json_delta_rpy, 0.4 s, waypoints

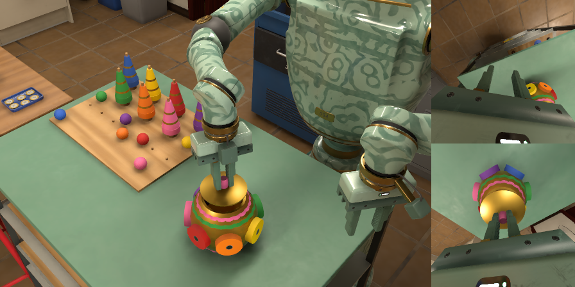R 573 23 1033, 4 9 -99, -90 44 0, 16. L 501 296 1056, 1 0 -100, 81 -59 1, 40. Base. Camera 1050 468 1700, -54 -53 -65, -69 72 -2

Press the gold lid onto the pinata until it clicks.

{"right": {"position": {"x": -1.0, "y": -1.9, "z": -19.1}, "rotation": {"roll": 0.5, "pitch": -0.5, "yaw": 0.0}, "grip": 0.00}, "left": {"position": {"x": 0.1, "y": -0.5, "z": 0.0}}, "base": {"forward": 0.2, "left": 0.0, "turn_left": 0.0}}
